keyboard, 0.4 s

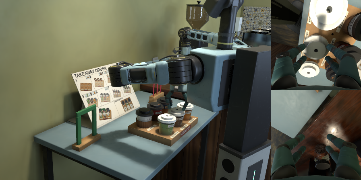R 358 386 1798, 17 98 3, -16 0 99, 56, tips 18 -36 131, 19 36 131, -19 36 131, -19 -36 131. L 223 477 1289, 0 100 2, -95 -1 31, 53, tips 19 35 131, 19 -34 131, -19 -34 131, -19 34 131. Base. Camera 612, 1 30 95, 100 -4 0

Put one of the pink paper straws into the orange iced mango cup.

L> a76 r19 s5 e4 z3
